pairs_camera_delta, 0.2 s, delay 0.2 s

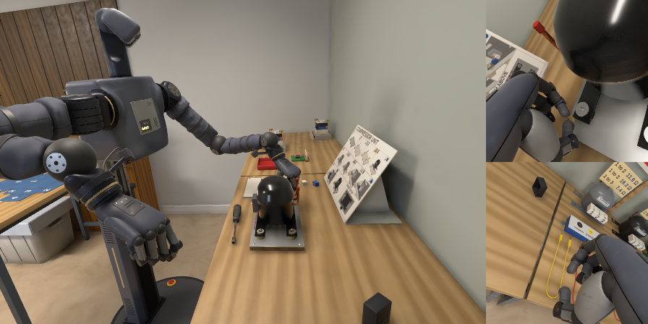R -157 178 472, 8 94 32, 96 2 -28, 10, tips 17 29 106, 17 65 108, 6 43 75, -10 40 66, -22 39 60. L 180 121 1050, 8 94 32, -65 -19 73, 0, tips 17 -35 107, 19 -55 107, 6 -44 64, -10 -42 58, -21 -41 52. Base. Camera 538, -8 -94 -32

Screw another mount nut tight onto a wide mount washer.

R: position x=+0 y=-1 z=+1 grip=+1 thumb thumb_x=+0 thumb_y=+0 thumb_z=+0 index index_x=+0 index_y=+0 index_z=+0 middle middle_x=+0 middle_y=+0 middle_z=+0 ring ring_x=+0 ring_y=+0 ring_z=+0 little little_x=+0 little_y=+0 little_z=+0 | L: position x=+5 y=+7 z=-21 rotation rx=-0.1 ry=-2.6 rz=-1.1 thumb thumb_x=+0 thumb_y=-4 thumb_z=-2 index index_x=+0 index_y=+4 index_z=-2 middle middle_x=+0 middle_y=+0 middle_z=+0 ring ring_x=+0 ring_y=+0 ring_z=+0 little little_x=+0 little_y=+0 little_z=+0 | base forward=+0 left=+0 turn_left=+0.0
